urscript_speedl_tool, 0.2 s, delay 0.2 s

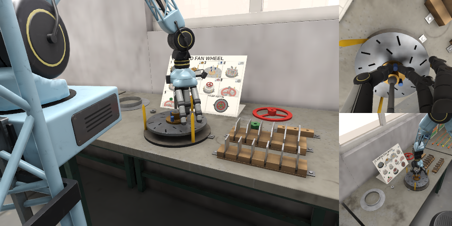R 40 311 844, 0 100 -1, 22 -1 -98, 8, tips 0 -17 175, 30 95 176, 0 14 177, -30 98 176. Base. Camera 400, -2 35 94, 100 6 0

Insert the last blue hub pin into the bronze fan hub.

speedl(in_tool([0.000, 0.000, 0.002, 0.00, 0.00, 0.00]), a=5)
rq_move(255)
set_thumb([0.000, 0.000, 0.000])
set_index([0.000, 0.000, 0.000])
set_middle([0.000, 0.000, 0.000])
set_ring([0.000, 0.000, 0.000])
set_base([0.000, 0.000, 0.00])
